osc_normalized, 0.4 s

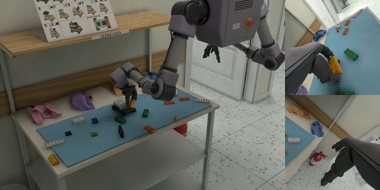R 330 -310 237, 0 0 -100, 100 0 0, 96, tips 15 -12 123, 26 105 124, 5 106 125, -16 106 122, -40 102 103. L 372 300 101, 1 0 -100, -49 87 0, 57, tips 14 -11 124, 24 -84 125, 5 -84 125, -12 -43 56, -28 -40 51. Base. Camera -948 1187 935, 72 -53 -44, -60 -80 -1

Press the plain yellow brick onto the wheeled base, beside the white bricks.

[0.000, 0.000, 0.000, 0.000, 0.000, 0.000, -1.00, 0.000, 0.000, 0.000, 0.000, 0.000, 0.000, 0.000, 0.000, 0.000, 0.000, 0.000, 0.000, 0.000, 0.000, 0.000, 0.103, -0.010, -0.017, 0.004, 0.007, -0.434, 0.12, 0.000, 0.000, 0.000, 0.000, 0.000, 0.000, 0.000, 0.000, 0.000, 0.000, 0.000, 0.000, 0.000, 0.000, 0.000, 0.000, 0.000, 0.000]
